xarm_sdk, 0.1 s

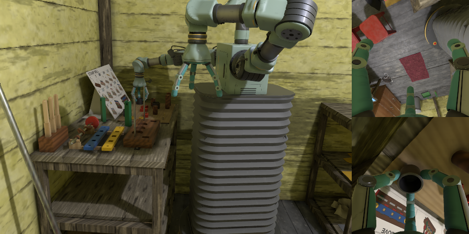R 500 -623 803, 0 -1 -100, -12 99 -1, 44, tips 0 -30 146, 26 15 146, -26 15 146. L 288 390 1069, 0 0 -100, 0 -100 0, 142, tips 0 82 147, 71 -41 147, -71 -41 147. Base. Camera 441 1311 1253, -10 -95 -29, -100 9 3
right.set_servo_cartesian([499.8, -623.4, 802.8, -179.5, 0.1, -173.3])
right.set_gripper_position(266)
right.move_thumb(0.0, -30.2, 146.0)
right.move_index(26.0, 15.1, 146.0)
right.move_middle(-26.3, 15.2, 146.1)
left.set_servo_cartesian([288.5, 389.8, 1069.1, 180.0, 0.1, 0.0])
left.set_gripper_position(850)
left.move_thumb(0.0, 82.0, 146.6)
left.move_index(71.1, -41.1, 146.5)
left.move_middle(-71.1, -41.0, 146.5)
base.move(0.0, 0.0, 0.0)

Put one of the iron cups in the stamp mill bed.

right.set_servo_cartesian([502.1, -614.7, 826.9, -179.5, 0.1, -173.3])
right.set_gripper_position(176)
right.move_thumb(0.0, -18.1, 141.6)
right.move_index(10.2, 5.5, 139.7)
right.move_middle(-10.4, 5.7, 139.7)
